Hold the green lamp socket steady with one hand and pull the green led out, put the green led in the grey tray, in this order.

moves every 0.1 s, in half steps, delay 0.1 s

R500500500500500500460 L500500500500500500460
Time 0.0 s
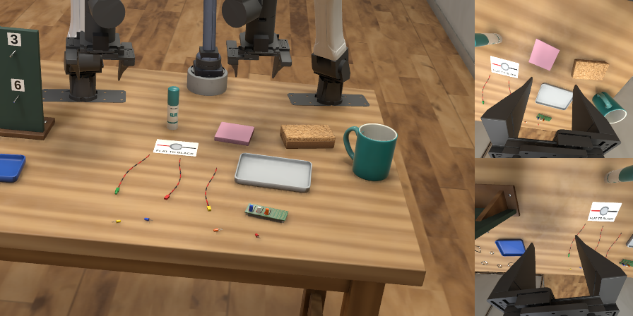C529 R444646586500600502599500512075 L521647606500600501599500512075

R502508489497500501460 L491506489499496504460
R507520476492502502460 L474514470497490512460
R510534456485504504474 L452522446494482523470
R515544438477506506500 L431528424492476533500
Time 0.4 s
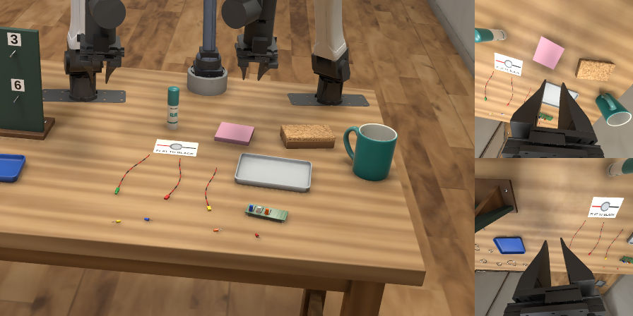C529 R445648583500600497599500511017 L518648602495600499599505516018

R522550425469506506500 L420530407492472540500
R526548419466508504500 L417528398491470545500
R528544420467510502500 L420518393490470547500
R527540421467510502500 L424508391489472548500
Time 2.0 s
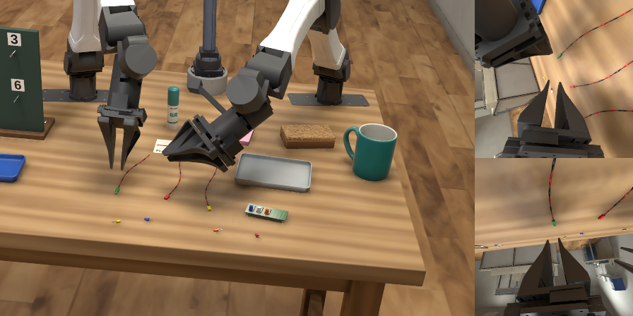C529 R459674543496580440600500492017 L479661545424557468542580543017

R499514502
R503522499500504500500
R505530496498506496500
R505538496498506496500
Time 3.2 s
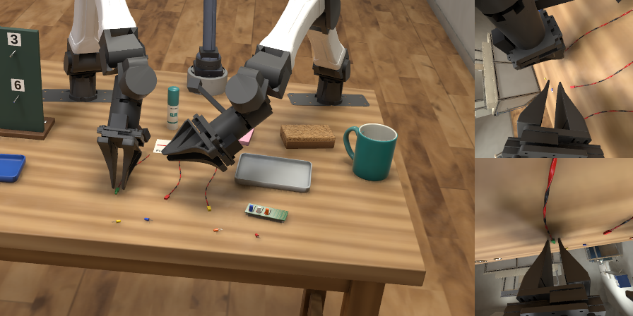C529 R459684542496579438599496488017 L479661545424557468542580543017

hold
R501498498503500499500
R502478494503500495500
R502480494503498495500
R500490493
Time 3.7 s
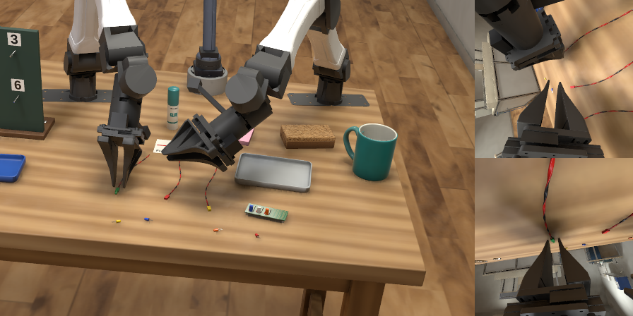C529 R459683542497580440599495488017 L479661545424557468542580543017

R501502496498500499500
R499512497500500500500
R497518498
R496524502
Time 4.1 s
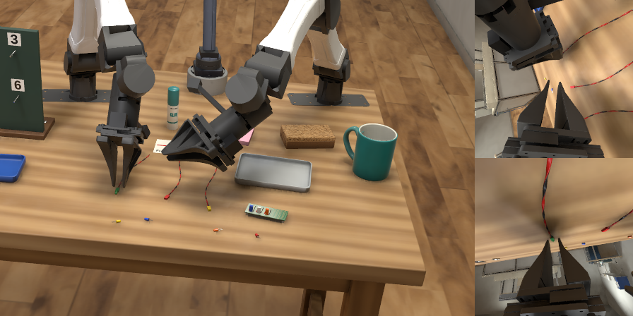C529 R459683542498580440599494489017 L479661545424557468542580543017

R494528506
R494528506
R494526506
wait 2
R494526506504500501490
hold
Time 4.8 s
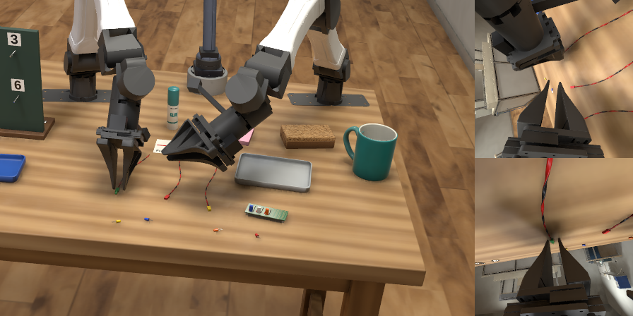C529 R459684541498580440599494489017 L479661545424557468542580543017

hold
R498526506503500499497
R501510503
R501484498501498498500
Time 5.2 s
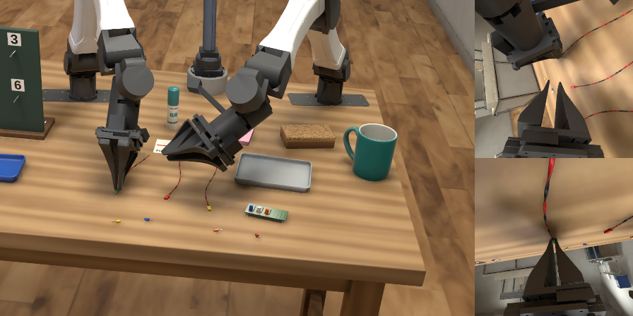C529 R459684541497579439599494488006 L479661545424557468542580543017

R501464496501490498506 L496508499
R502452497503476499500
R499448497504462501500
R501454496503454499500
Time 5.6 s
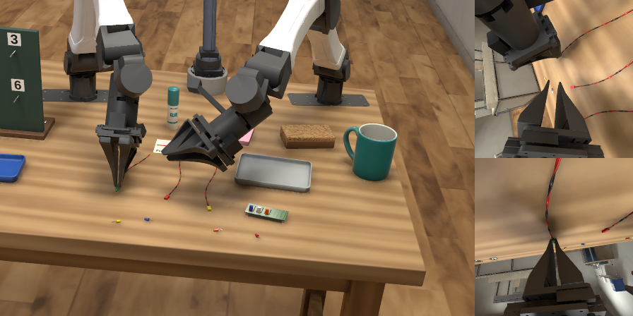C529 R459682542501581442600495495006 L479661545424557468542580543017

R501468496501450498500 L489510498
R499480497501450498500 L478512493500498500500
R497484498501450498500 L463516487
R495486497498450496500 L445522482497496501500
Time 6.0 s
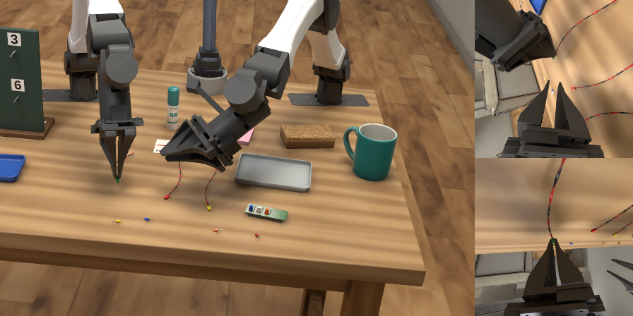C529 R459677542519584448596495527006 L478661545424557468542580543017

R496486495496450495500 L436524481497496501500
R498486496494452494500 L434524487497496501500
R499484494494460494500 L446520490499496502500
R501490496494470494500 L463516494
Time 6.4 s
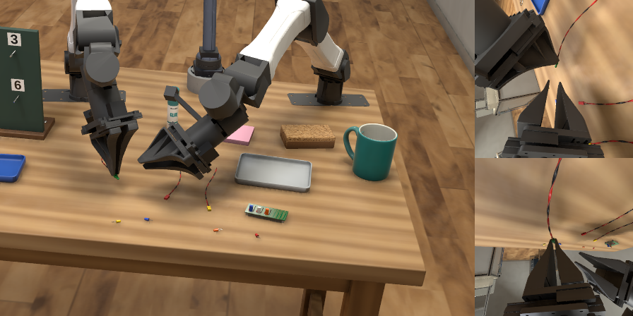C529 R458675542537582456582494557006 L467665542424556466541581542017

R499494497495482497500 L476512496
R499498497498492499500 L487510498
L494510498500498500500
hold
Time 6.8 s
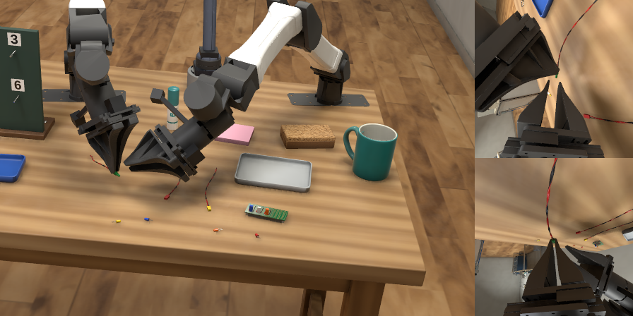C529 R458674542545580459573494569006 L462665542424555465540582542017

hold
hold
L491522496506496502500
L483530493509492504500
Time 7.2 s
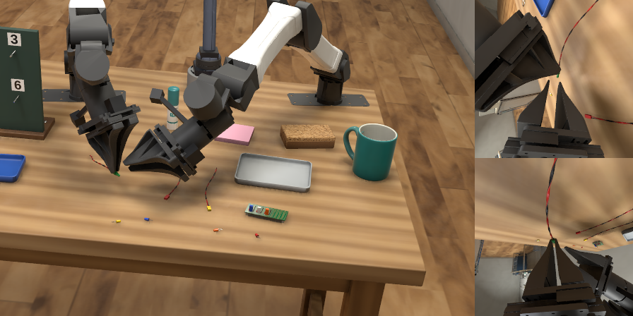C529 R458674542545580459573494569006 L462665542424554465539582542017

L478534490
L477528492504496501500
L481518489
L487514491
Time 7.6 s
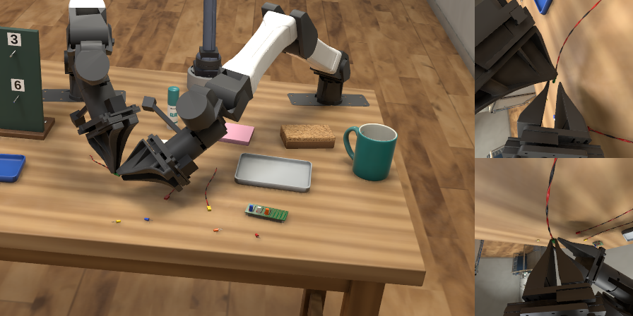C529 R458674542545580459573494569006 L458670541424555465536581547017

L492514494
L492516497
hold
hold
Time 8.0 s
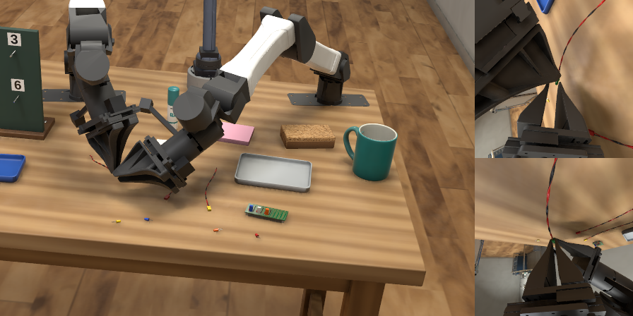C529 R458674542545580459573494569006 L457670539424554464536581546017

hold
L497516501504498498489
hold
hold
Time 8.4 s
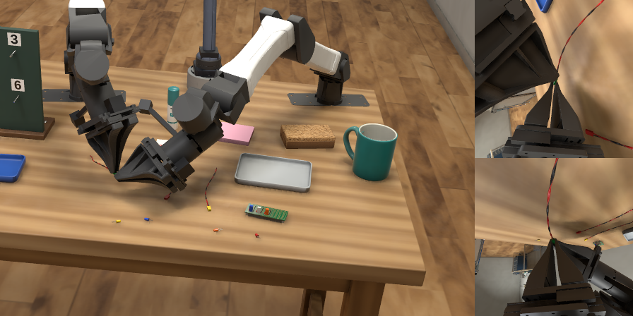C529 R458674542544580459573495568006 L457670539424555464536581547004

hold
R500502500 L498508499500500500497
R496506507504500501500 L507504490498498499500
R490510515508502503500 L515500481496494499500
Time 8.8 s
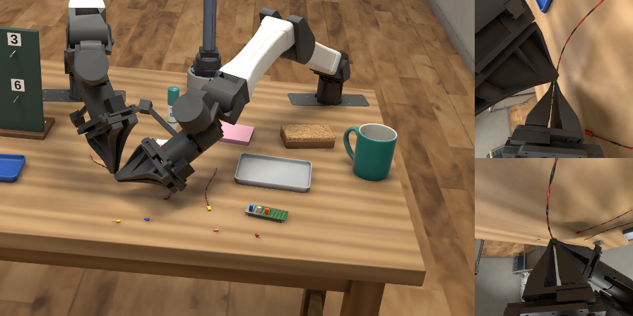C529 R458673542544580459573495568006 L458670539424554464536581547003

R485514522509502504500 L522500474494492498508
R482518527513504506500 L531500465494488498500
R483518529514504507500 L538502458493486496500
R482518531515504506500 L545500451493482496500
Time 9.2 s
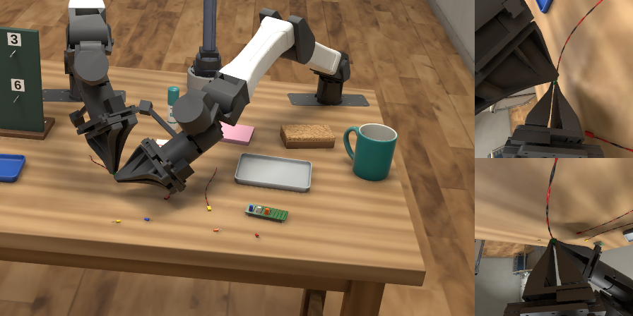C529 R457674542543580459573495568006 L458671538424554463535582546004

R482518531515504506500 L552500444492480494500
L556500439493478493500
L559502434493476493500
L552498441493478493500
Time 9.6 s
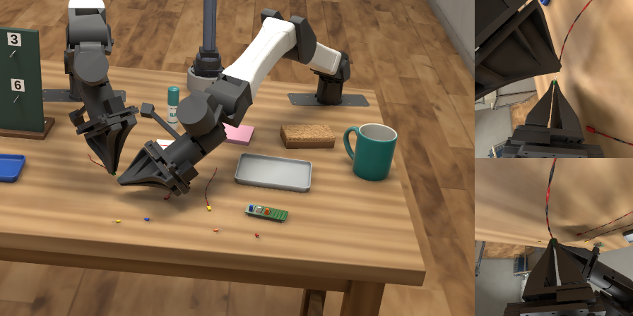C529 R457674543543582461574494568006 L462671534427554459534582547004

L529494464
L503492488496496499500
hold
hold
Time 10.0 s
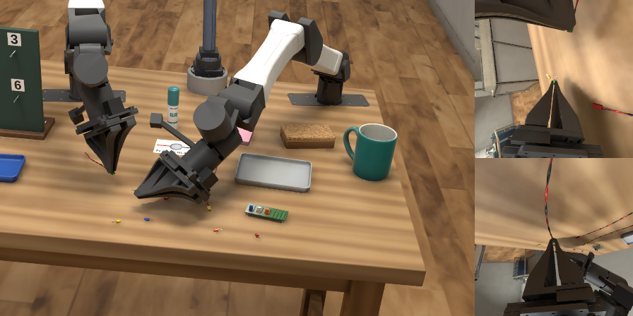C529 R456675544542583463574493567006 L468672528431555453532581548004

R497504505502510504500 L512482503500500493500
R503500499501518503500 L534474511506500485500
R504498498499532504500 L560466529511502473500
R507496497499542504500 L591458537515502464500
R509496497499548504500 L618464543516502458500
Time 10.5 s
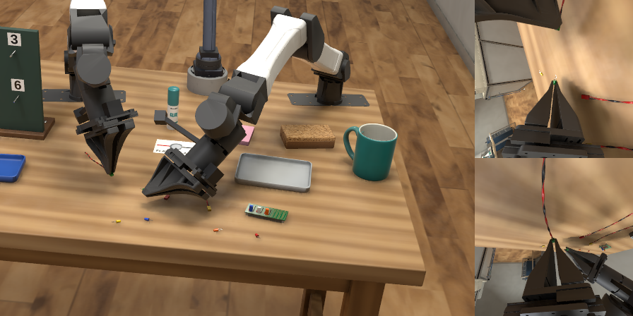C529 R456676544536584459581494558006 L474673532437565457541574553004

R509494494496550502500 L632478548519500455500
R507494493494550501500 L630492554520500456500
R507496493491550499500 L624502562522502457500
R508496491489550498500 L620504569522506460500
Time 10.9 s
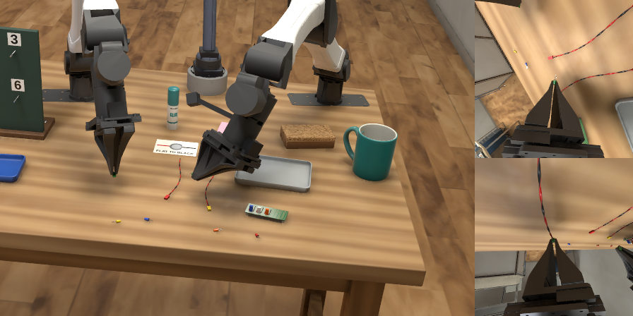C529 R458676543519584450596496529006 L497670541459586468560552561004

R507500493488548497500 L615498573522506460500
R504514493489542498500 L612490578523508462500
R505530496491534499500 L608488580524510465500
R504534498496522499500 L594498575523510470500
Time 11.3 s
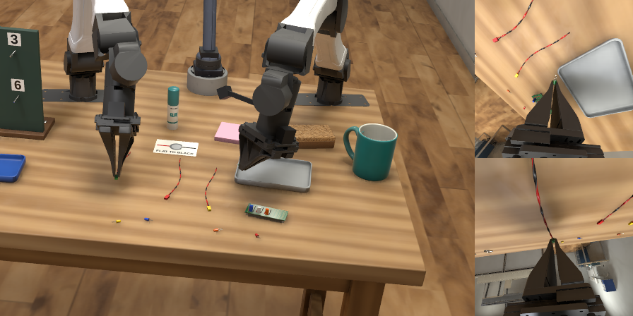C529 R459677542503581441600495498006 L519672555483597485573522564004

R502536501 L577514564520508475500
R498534503 L551534539514506483500
R498532506 L528544516
R499524504 L513540502501500498500
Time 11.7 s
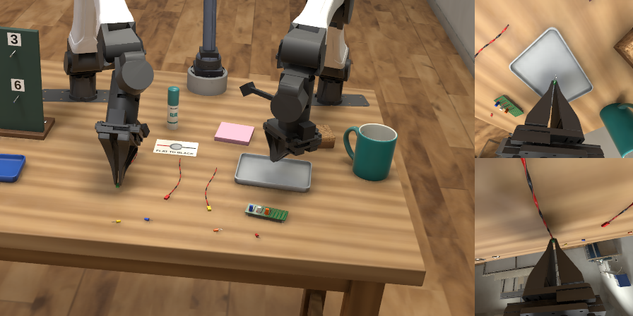C529 R459682541498579439599494488006 L534676567500600500579500561004

R501520503 L507538500503500499500
L506530502
L503530502
hold
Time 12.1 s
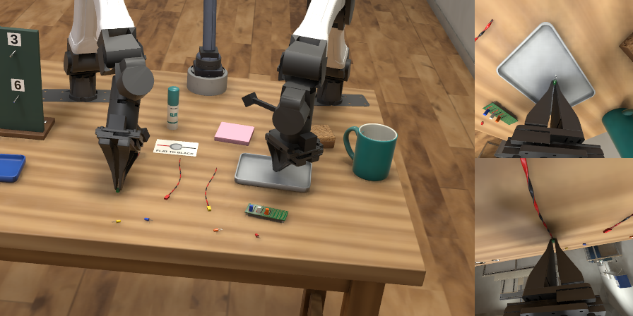C529 R460684541498579439599494489006 L535681567500600500579500561004

L505518503
hold
hold
L505518503
L503520502
L503522502
L504524501
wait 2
R499500502500500500510 L504510501501500498510
R500490500498500499508 L504498498
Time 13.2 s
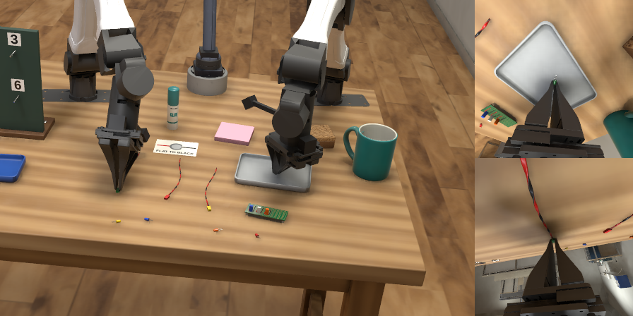C529 R460684541498579439599494489006 L535683567500600500579500561004

R503486499 L503494495500500500500
R504478498496500499500 L502488494497500501500
R503466495 L502474494
R503452492 L503450492494500501500
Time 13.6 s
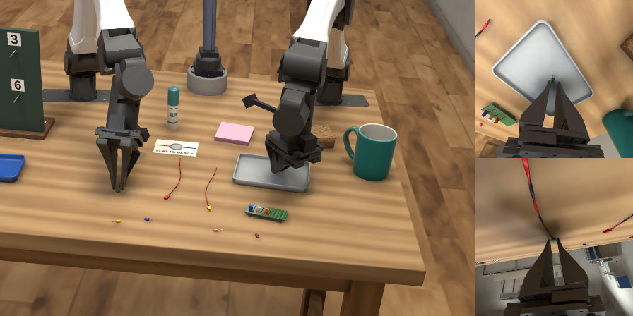C529 R460683541498579439599494489014 L535682567500600500579500561014

R502430494 L502418489
R502410497 L504398491
R499402502 L503412495497500501500
R496404507 L504444501501500498500
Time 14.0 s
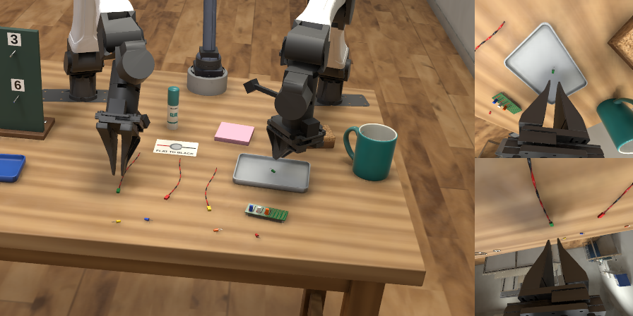C529 R460673541498579439599494489014 L535671566500600500579500561014

R498422511 L505476503504500498500
R500442510 L504496501
R501464506
hold
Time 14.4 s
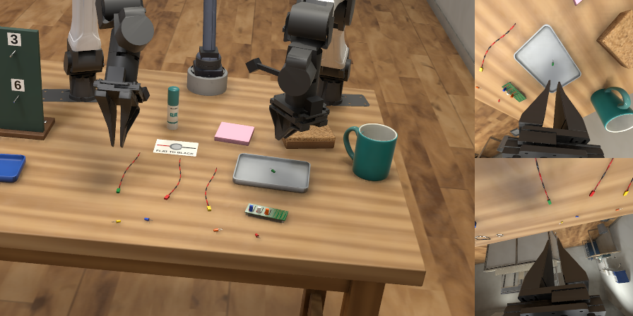C529 R459660543498579439599494489014 L535662566500600500579500561014

hold
hold
hold
hold
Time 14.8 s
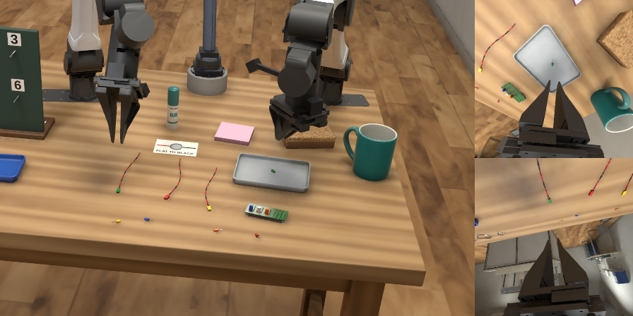C529 R459660543498579439599494489014 L535663567500600500579500561014

hold
hold
hold
hold
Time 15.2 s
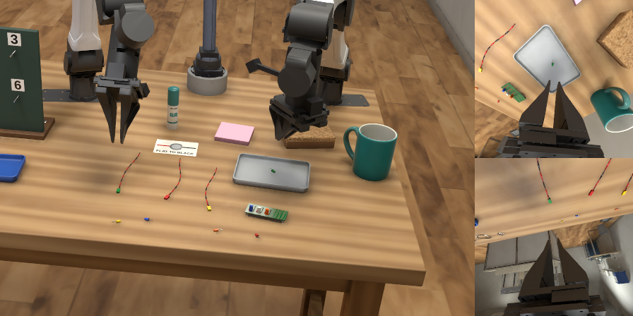C529 R459660543498579439599494489014 L535663567500600500579500561014

done
